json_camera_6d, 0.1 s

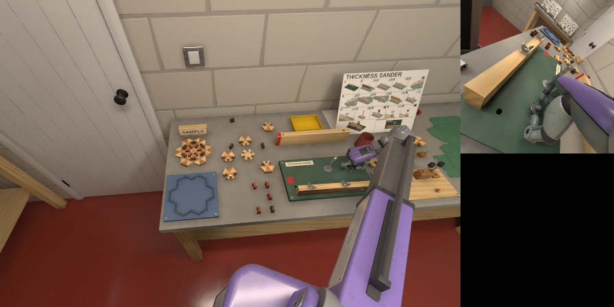R 540 71 956, 0 61 79, -100 2 -2, 16, tips 17 23 104, 17 72 105, 6 36 85, -9 31 78, -18 31 69. Base. Camera 831, 0 -60 -80
{"arm": {"position": [0.540, 0.071, 0.956], "rotation": [0.029, 0.792, -0.610, -1.000, 0.024, -0.016], "gripper": 0.016, "thumb": [0.017, 0.023, 0.104], "index": [0.017, 0.072, 0.105], "middle": [0.006, 0.036, 0.085], "ring": [-0.009, 0.031, 0.078], "little": [-0.018, 0.031, 0.069]}, "base": [0.000, 0.000, 0.000]}

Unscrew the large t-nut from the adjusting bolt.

{"arm": {"position": [0.541, 0.071, 0.956], "rotation": [-0.447, 0.714, -0.539, -0.895, -0.355, 0.271], "gripper": 0.016, "thumb": [0.017, 0.024, 0.104], "index": [0.017, 0.073, 0.105], "middle": [0.006, 0.037, 0.086], "ring": [-0.009, 0.031, 0.078], "little": [-0.018, 0.032, 0.070]}, "base": [0.000, 0.000, 0.000]}
